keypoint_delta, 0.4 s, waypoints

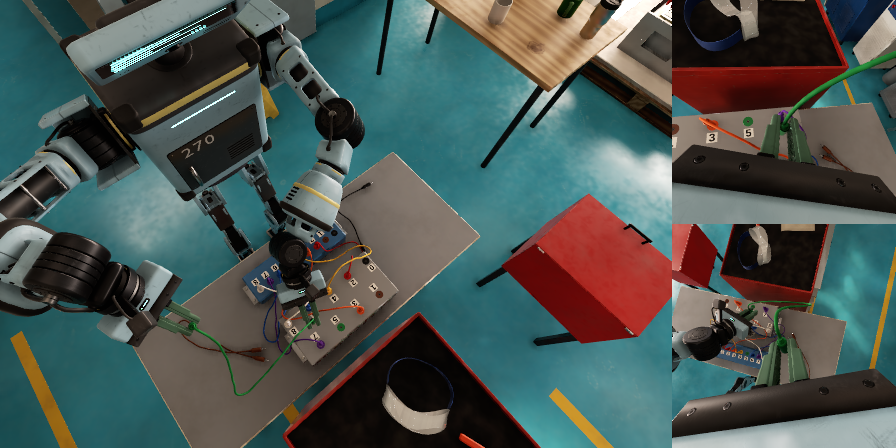R -240 621 78, 41 89 -21, -42 -2 -91, 11. L -43 909 120, 26 70 -66, -93 0 -36, 12. Base. Camera 1149, 1 92 39, 100 -2 0

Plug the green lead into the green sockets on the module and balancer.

R535579459467512511480513530 L558523496535501513511501510 B500500500
